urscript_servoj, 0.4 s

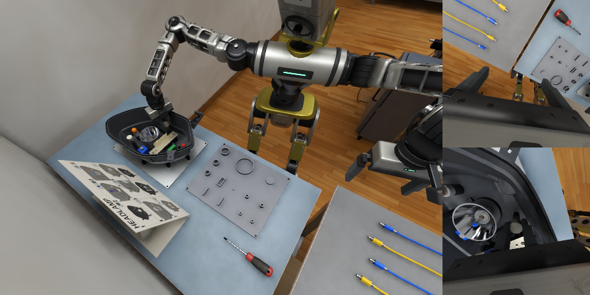R joints 66 110 -88 110 -89 69 122, 242 -529 102, 0 0 -100, -84 54 0, 23. L joints 124 44 -103 87 -66 102 -137, 459 240 366, 0 0 -100, 0 -100 0, 110. Torso joints 396. Base. Camera 763 -15 836, -52 -23 -82, -32 94 -7
servoj([1.1575, 1.9191, -1.5299, 1.9167, -1.5533, 1.1978, 2.1329]) # right
rq_move(201) # right
servoj([2.1655, 0.7701, -1.8015, 1.5180, -1.1590, 1.7837, -2.3988]) # left
rq_move(0) # left
set_torso([0.396])
set_base([0.000, 0.000, 0.0000])

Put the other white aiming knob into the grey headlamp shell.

servoj([1.1365, 1.9241, -1.5084, 1.9199, -1.5450, 1.1968, 2.6600]) # right
rq_move(166) # right
servoj([2.1694, 0.7678, -1.7997, 1.5124, -1.1562, 1.7891, -2.4003]) # left
set_torso([0.394])
set_base([0.000, 0.000, 0.0001])
